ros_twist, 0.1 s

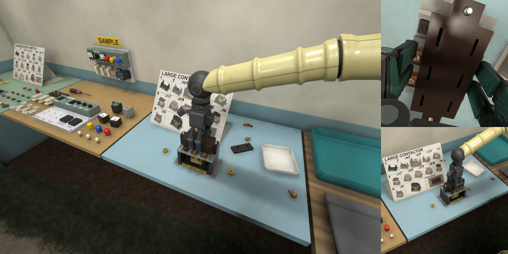R 628 140 131, 0 0 -100, 99 -14 0, 78. Base. Camera 133 25 579, 76 23 -60, 29 -96 0

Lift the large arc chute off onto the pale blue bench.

twist: {linear: {x: 0.004, y: 0.010, z: 0.002}, angular: {x: 0.00, y: 0.00, z: 0.00}}
gripper: {position: 0.054}
cmd_vel: {linear: {x: 0.000, y: 0.000}, angular: {z: 0.00}}
